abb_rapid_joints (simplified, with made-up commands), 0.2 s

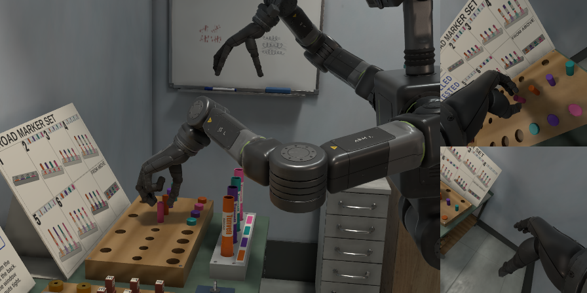R joints 124 61 -75 111 -93 97 -130, 459 -270 292, 0 0 -100, 100 0 0, 96, tips 15 -12 123, 21 106 124, 4 106 125, -13 107 122, -28 104 102. L joints 86 35 -74 95 51 -78 55, 604 128 52, 0 0 -100, -100 6 0, 23, tips 15 -28 124, 23 -65 125, 6 -66 125, -10 -40 66, -21 -39 59. Torso joints 201. Base. Camera 393 1323 481, 7 -97 -24, -100 -8 3
T_ROB_R: MoveAbsJ [123.6,60.9,-75.0,111.4,-93.2,96.8,-130.4], v10, fine, tool0;
T_ROB_R: g_MoveTo 96.0;
T_ROB_R: Set_thumb [15.0,-12.0,123.1];
T_ROB_R: Set_index [21.1,105.6,124.2];
T_ROB_R: Set_middle [4.0,106.3,125.3];
T_ROB_R: Set_ring [-12.5,106.7,121.6];
T_ROB_R: Set_little [-28.1,104.4,102.2];
T_ROB_L: MoveAbsJ [85.8,34.5,-74.0,94.8,50.8,-78.0,55.2], v10, fine, tool0;
T_ROB_L: g_MoveTo 23.2;
T_ROB_L: Set_thumb [14.6,-27.5,124.5];
T_ROB_L: Set_index [23.3,-65.5,125.0];
T_ROB_L: Set_middle [6.4,-66.1,124.8];
T_ROB_L: Set_ring [-9.6,-40.1,66.0];
T_ROB_L: Set_little [-21.3,-39.1,59.4];
Set_torso [201.1];
Set_base [0.0,0.0,0.0];

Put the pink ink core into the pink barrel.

T_ROB_R: MoveAbsJ [123.5,60.9,-75.0,111.3,-93.3,96.7,-130.5], v10, fine, tool0;
T_ROB_L: MoveAbsJ [85.1,34.6,-74.2,94.9,50.0,-77.4,55.6], v40, fine, tool0;
T_ROB_L: g_MoveTo 23.1;
T_ROB_L: Set_thumb [14.5,-27.7,124.5];
T_ROB_L: Set_middle [6.4,-66.0,124.9];
T_ROB_L: Set_ring [-9.6,-39.9,65.4];
T_ROB_L: Set_little [-21.5,-39.1,58.9];
Set_base [-0.1,0.0,0.0];
